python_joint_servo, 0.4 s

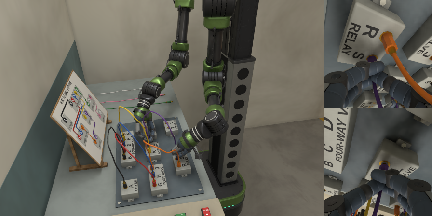R joints -52 10 82 -6 -33 -141, 419 276 81, -1 51 -86, -89 -39 -23, 0, tips 0 0 141, 12 -1 143, -12 11 148. L joints 71 -19 112 57 -79 132, 306 404 77, 34 -37 -86, 92 33 22, 0, tips 0 -1 141, 12 0 143, -12 -11 148. Torso joints 723. Base. Camera 491 1173 822, -14 -83 -54, -98 21 -6
right.servo_j([-0.908, 0.182, 1.423, -0.103, -0.574, -2.455])
right.gripper.move(0.000)
right.move_thumb(0.000, 0.000, 0.141)
right.move_index(0.012, -0.001, 0.143)
right.move_middle(-0.012, 0.011, 0.148)
left.servo_j([1.238, -0.335, 1.948, 1.002, -1.381, 2.298])
left.gripper.move(0.000)
left.move_thumb(0.000, -0.001, 0.141)
left.move_index(0.012, 0.000, 0.143)
left.move_middle(-0.012, -0.011, 0.148)
torso.move(0.723)
base.move(0.000, 0.000, 0.000)

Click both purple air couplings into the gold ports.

right.servo_j([-0.912, 0.178, 1.415, -0.116, -0.575, -2.451])
right.move_thumb(0.000, 0.023, 0.126)
right.move_index(0.012, -0.018, 0.132)
right.move_middle(-0.012, -0.018, 0.132)
left.servo_j([1.236, -0.337, 1.947, 1.003, -1.375, 2.293])
left.move_thumb(0.000, -0.023, 0.125)
left.move_index(0.012, 0.017, 0.133)
left.move_middle(-0.012, 0.018, 0.131)
